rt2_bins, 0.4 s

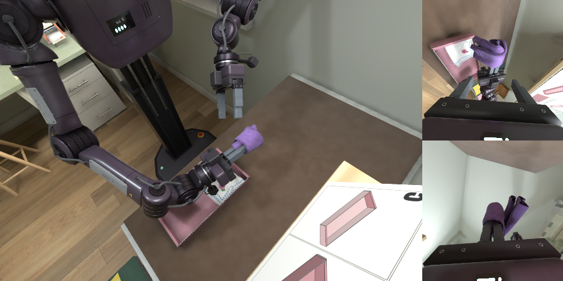R 507 17 239, 17 98 6, -92 18 -34, 4. L 434 37 307, 54 -55 -64, 74 -6 68, 87. Base. Camera 696 -196 736, -46 28 -84, 68 72 -14

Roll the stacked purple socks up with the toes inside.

0 128 128 128 128 128 128 255 135 134 124 165 109 148 54 128 128 128
